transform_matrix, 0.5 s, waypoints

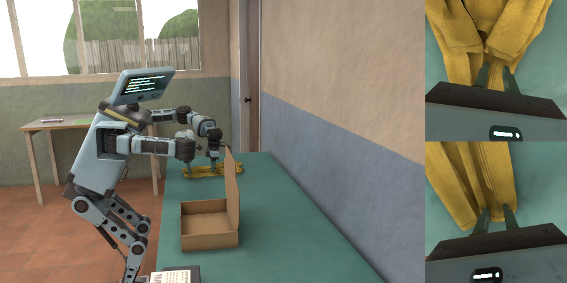R 415 -14 31, 12 0 -99, 3 -100 0, 30. L 549 -6 31, -9 0 -100, 5 -100 0, 30. Base. Camera 392 -1763 693, 9 96 -27, 99 -10 -3
right matrix: 0.992 0.034 0.123 0.415 0.034 -0.999 0.005 -0.014 0.124 -0.001 -0.992 0.031; gripper: 0.030
left matrix: 0.995 0.047 -0.085 0.549 0.047 -0.999 -0.005 -0.006 -0.085 0.001 -0.996 0.031; gripper: 0.030
base: 0.000 0.000 0.000

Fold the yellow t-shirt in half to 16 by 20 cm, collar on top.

right matrix: 0.992 0.038 0.116 0.415 0.038 -0.999 0.007 -0.014 0.117 -0.003 -0.993 0.021
left matrix: 0.996 0.036 -0.087 0.549 0.036 -0.999 -0.005 -0.006 -0.087 0.002 -0.996 0.019
base: -0.001 0.000 0.000
